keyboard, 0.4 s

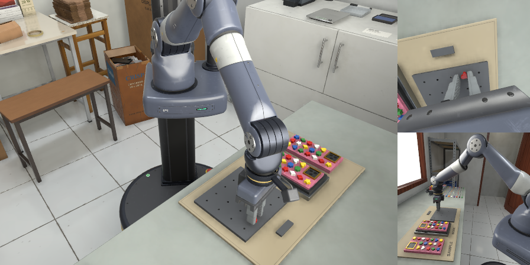R 127 615 518, 0 100 0, -64 -1 -77, 20. Base. Camera 1470, 0 59 81, 100 1 0

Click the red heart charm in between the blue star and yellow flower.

> x12
